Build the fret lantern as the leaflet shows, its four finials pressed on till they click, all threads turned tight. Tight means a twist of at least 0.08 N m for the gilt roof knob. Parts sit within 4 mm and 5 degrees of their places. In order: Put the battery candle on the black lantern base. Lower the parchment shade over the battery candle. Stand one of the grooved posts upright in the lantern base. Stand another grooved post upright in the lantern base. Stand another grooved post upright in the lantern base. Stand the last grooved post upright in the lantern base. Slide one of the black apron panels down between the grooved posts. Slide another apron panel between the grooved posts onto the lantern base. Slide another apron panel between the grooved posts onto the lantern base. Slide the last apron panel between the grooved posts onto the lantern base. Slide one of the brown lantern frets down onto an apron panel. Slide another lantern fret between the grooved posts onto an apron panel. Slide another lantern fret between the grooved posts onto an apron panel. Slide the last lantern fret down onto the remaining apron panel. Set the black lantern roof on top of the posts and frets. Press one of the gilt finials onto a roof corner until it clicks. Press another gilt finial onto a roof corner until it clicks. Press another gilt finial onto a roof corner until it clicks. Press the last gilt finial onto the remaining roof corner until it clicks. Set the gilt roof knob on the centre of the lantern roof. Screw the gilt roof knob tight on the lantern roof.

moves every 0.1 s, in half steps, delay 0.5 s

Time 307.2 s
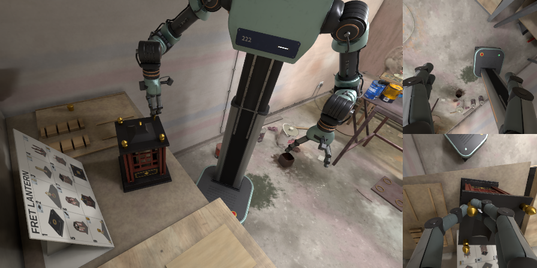C542 R468643429503600493553492416003t500490645i512509646m488510646e465604510 L623656400500600500406500534126t500575645i512426647m488426647e670615461

hold
hold
R501500502
hold
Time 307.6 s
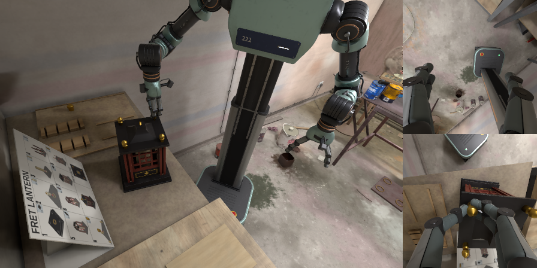C542 R469645429503600494553493415003t500490645i512509646m488510646e467607509 L623656399500600500406500534126t500575645i512426647m488426647e670615461

hold
hold
R501502502t500515493i500489496m500489496
R501508502t500520489i500485493m500485493
R501512502m500484493
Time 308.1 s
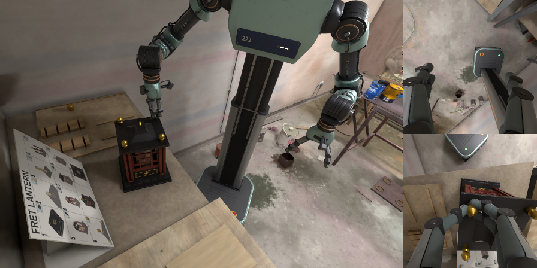C542 R469646429503600493553493415003t500490645i512509646m488510646e468607509 L624656400500600500406500534126t500575645i512426647m488426647e670615461

R500516504
R499516503i500484493
R499516503
R497518502
R497518502502500499500
R498520504
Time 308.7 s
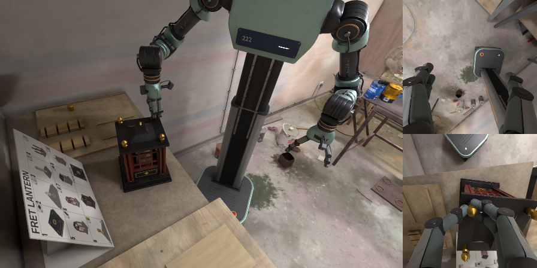C542 R469646428503600493553493416002t500491644i512509645m488510646e469608509 L624656400500600500406500534126t500575645i512426647m488426647e670615461

hold
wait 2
R496500500502500499500
R497498502
R498494501
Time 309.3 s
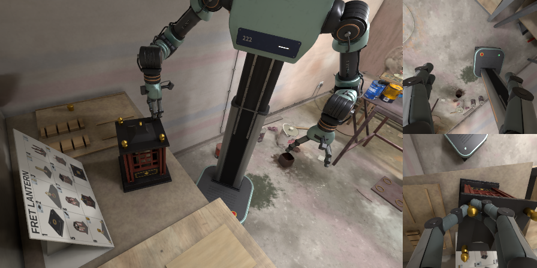C542 R469647428503600492554492416002t500491644i512509645m488510645e469608510 L624656400500600500406500534126t500575645i512426647m488426647e670615461

R502486503
R502484503501500502500
hold
hold
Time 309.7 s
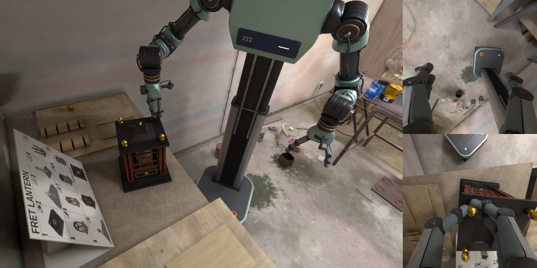C542 R469647429503600493554492416002t500491644i512509645m488510646e468607510 L624656400500600500406500534126t500575645i512426647m488426647e670615461

hold
hold
R501502502t500518491i500486494m500486494
R501508502t500508497i500494498m500494498
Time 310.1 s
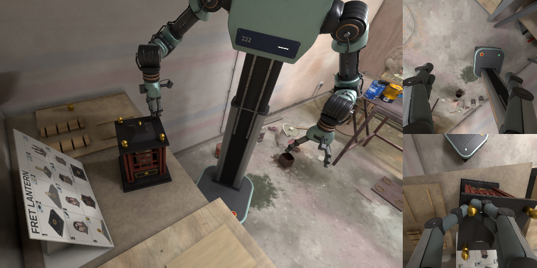C542 R469645429503600493553493416002t500491644i512509646m488510646e467606510 L623656399500600500406500534126t500575645i512426647m488426647e670615461

Rt500499500i500501500m500501500
Rt500498500i500502500m500502500
Rt500497500i500503500m500503500
Rt500497500i500504500m500503500
R502496503t500491500i500509500m500508500
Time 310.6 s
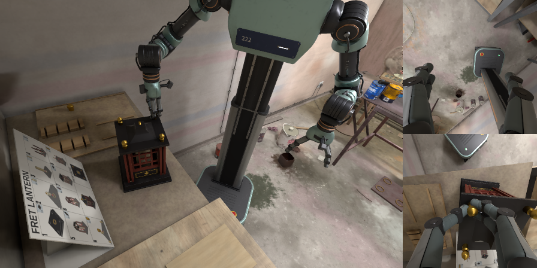C542 R468646428503600493553493416002t500490644i512509646m488510646e467607509 L623656399500600500406500534126t500575645i512426647m488426647e670615461

R502496503i500510500m500510500
R501496502
R503492501t500497500i500503500m500503500
R503474501
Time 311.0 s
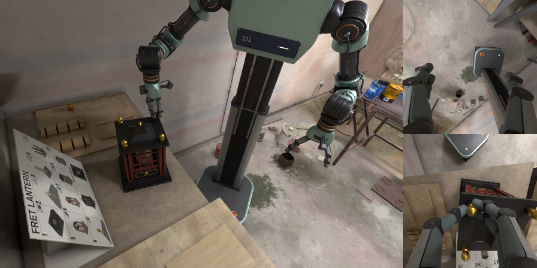C542 R468646429503600494554493416009t500487645i512512646m488513646e468607509 L623656399500600500406500534126t500575645i512426647m488426647e670615461

R499454503t500494500i500505500m500504500
R488442500500498500500t500488500i500511500m500510500
R470436496500494500500
R431450489501484502500
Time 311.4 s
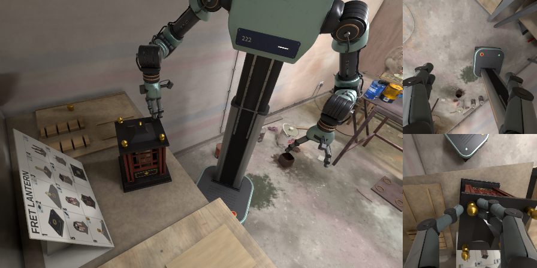C542 R468646429503600494553493416026t500479645i512522646m488522646e468607509 L623656400500600500406500534126t500575645i512426647m488426647e670615461

R396470484504476502500
R378494489504472502500
R372512498502470503500
R376532509502472503500
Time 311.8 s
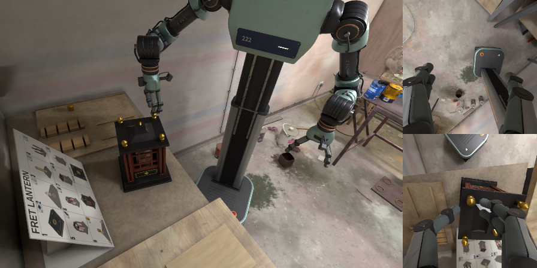C542 R467636428503600493555493417040t500471645i512528646m488528647e461602508 L624656400500600500406500534126t500575645i512426647m488426647e670615461

R378546517503474505500
R391564524503476505500
R404580526502480503500
R420598525502482503500
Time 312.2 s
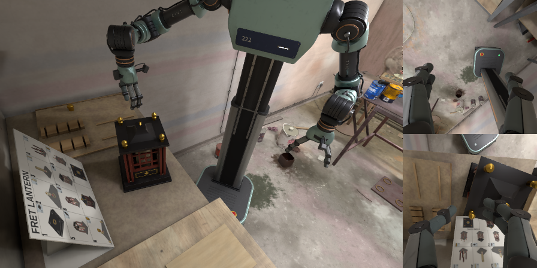C542 R444631425503600496568495427049t500467645i512533646m488532646e451589505 L623656399500600500406500534126t500575645i512426647m488426647e670615461

R437608523502486503500
R461604516502490503500
R480596509
R494568506
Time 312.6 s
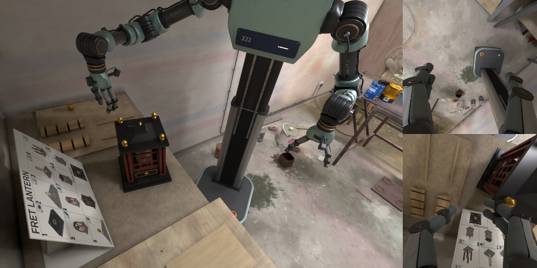C542 R419643429502600498581498441049t500466645i512533646m488532646e450589503 L623656400500600500406500534126t500575645i512426647m488426647e670615461

R502540503
R504516502499500503500
R503504501
hold
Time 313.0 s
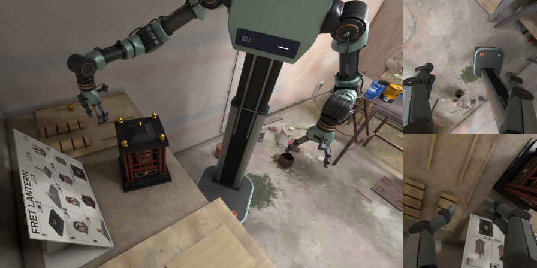C542 R406665433501600500586499449049t500466645i512533646m488532646e455597496 L623656399500600500406500534126t500575645i512426647m488426647e670615461

R503498501
hold
hold
hold
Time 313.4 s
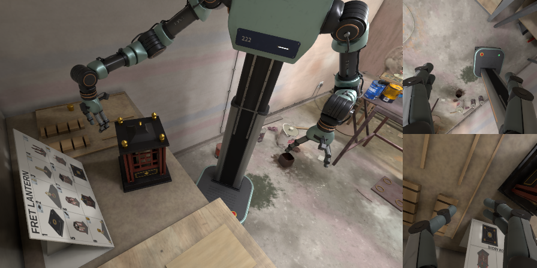C542 R406672433500600500586500449049t500466645i512533646m488532646e458600492 L623656400500600500406500534126t500575645i512426647m488426647e670615461

R505496501
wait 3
B501497497
B505488489
B510475478
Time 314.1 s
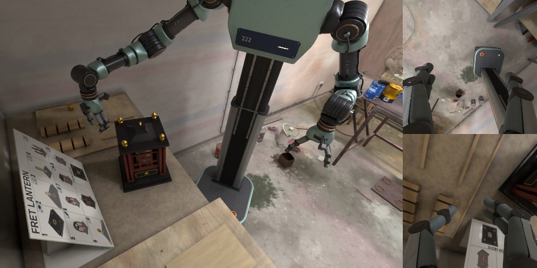C542 R406673433500600500586500449049t500466645i512533646m488532646e458600492 L623656400500600500406500534126t500575645i512426647m488426647e670615461

B514462467
B517452459
B520445453
B521441450
